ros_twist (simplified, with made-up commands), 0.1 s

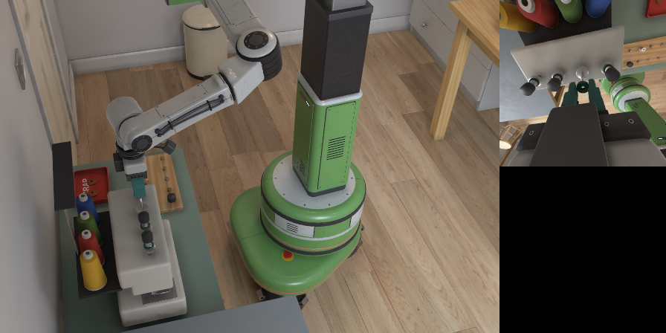R 612 386 1044, 0 0 -100, -8 -100 0, 23. Base. Camera 709 1486 2128, -24 -69 -69, -94 33 0

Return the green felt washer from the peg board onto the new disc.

twist: {linear: {x: 0.000, y: -0.007, z: -0.030}, angular: {x: 0.00, y: 0.00, z: 0.00}}
gripper: {position: 0.017}
cmd_vel: {linear: {x: 0.000, y: 0.000}, angular: {z: 0.00}}
